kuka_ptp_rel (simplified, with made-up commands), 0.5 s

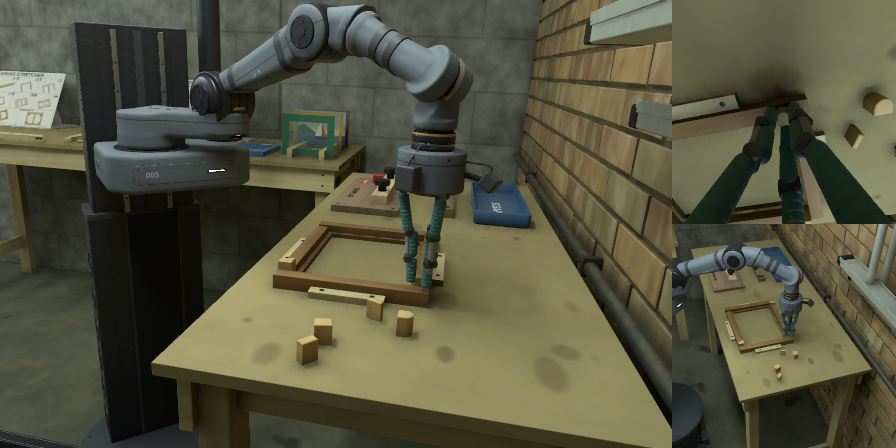R joints -51 32 58 56 -22 77 100, 626 276 900, 1 -1 -100, 98 -22 1, 16. Torso joints 759. Base. Camera 1198 -239 1208, -81 50 -29, 52 86 4

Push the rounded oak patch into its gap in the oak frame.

PTP_REL {A1 -0.11, A2 0.12, A3 0.05, A4 0.13, A5 0.11, A6 -0.34, A7 0.11}
GRIP(31.7)
